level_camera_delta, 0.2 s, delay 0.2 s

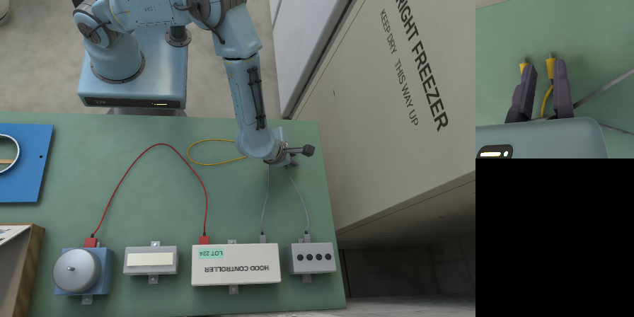R 261 812 347, 71 70 3, 5 -1 -100, 22. Camera 1653, 11 91 39, 99 -12 0

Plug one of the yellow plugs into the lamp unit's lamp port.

R500523500500500500500
